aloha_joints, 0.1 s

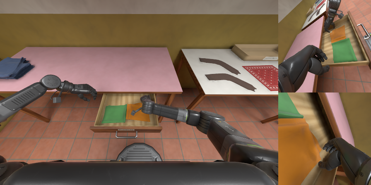R joints 43 23 -80 96 3 -75 52, 455 -59 752, 15 -31 -94, 93 36 3, 48, tips 15 15 125, 21 78 126, 4 78 125, -12 79 122, -27 81 110. L joints 41 72 -52 99 106 -56 -55, 417 323 893, 2 -3 -100, -40 91 -4, 21, tips 15 -29 124, 21 -65 125, 4 -65 125, -13 -65 121, -28 -67 109. Torso joints 329. Base. Head 0 52. Camera 75 2 1413, 61 0 -80, 0 -100 0
[0.724, 1.249, -0.900, 1.722, 1.847, -0.984, -0.955, 0.22, 0.015, -0.029, 0.124, 0.021, -0.065, 0.125, 0.004, -0.065, 0.125, -0.013, -0.065, 0.121, -0.028, -0.067, 0.109, 0.750, 0.394, -1.398, 1.671, 0.048, -1.306, 0.901, 0.50, 0.015, 0.015, 0.125, 0.021, 0.078, 0.126, 0.004, 0.078, 0.125, -0.012, 0.079, 0.122, -0.027, 0.081, 0.110, 0.329, 0.000, 0.000, 0.000, 0.000, 0.901]

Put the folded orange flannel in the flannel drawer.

[0.724, 1.249, -0.900, 1.722, 1.847, -0.984, -0.955, 0.22, 0.015, -0.029, 0.124, 0.021, -0.065, 0.125, 0.004, -0.065, 0.125, -0.013, -0.066, 0.121, -0.028, -0.068, 0.110, 0.740, 0.383, -1.402, 1.656, 0.026, -1.305, 0.915, 0.49, 0.015, 0.015, 0.125, 0.021, 0.078, 0.126, 0.004, 0.078, 0.125, -0.012, 0.079, 0.122, -0.028, 0.080, 0.109, 0.329, 0.000, 0.000, 0.000, 0.002, 0.900]
